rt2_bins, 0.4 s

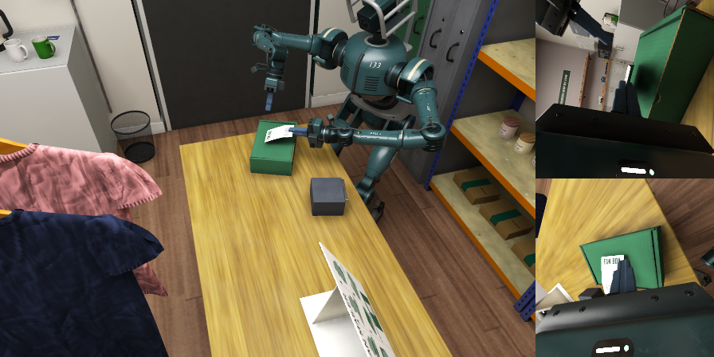R 518 -158 967, 41 12 -90, -74 -53 -41, 0. L 523 -26 923, 39 -91 -13, -7 12 -99, 0. Base. Camera 1473 778 1884, -51 -50 -70, -69 72 -2

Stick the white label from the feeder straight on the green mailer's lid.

0 128 128 128 128 128 128 255 127 121 127 128 128 128 254 128 128 128
